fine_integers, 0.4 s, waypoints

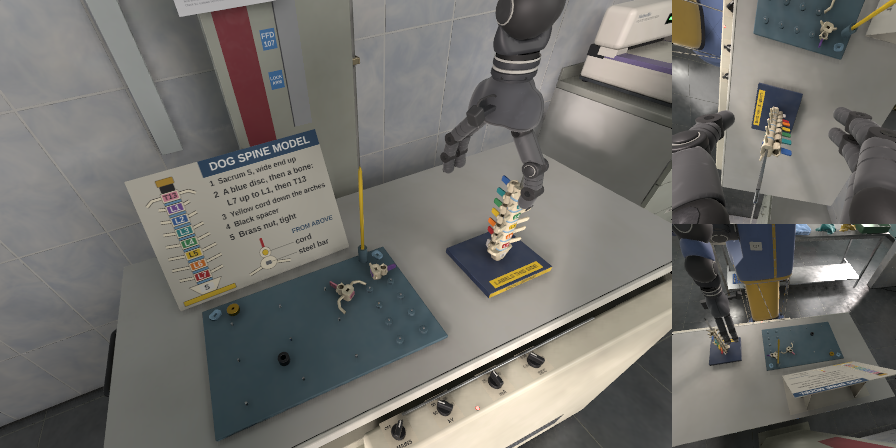R 605 -255 255, -1 -1 -100, 99 12 -1, 130, tips 0 -78 177, 15 75 178, -15 74 178. Base. Camera 264 183 616, 69 -27 -67, -44 -89 -9
60530,-25471,25454,-20889,-23449,160,13031,0,-7792,17678,1517,7539,17828,-1517,7439,17789,0,0,0

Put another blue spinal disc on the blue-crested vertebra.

61924,-19333,24039,-16668,-26611,44,10201,0,-6656,17706,1517,5710,17835,-1517,5466,17798,1,4,5
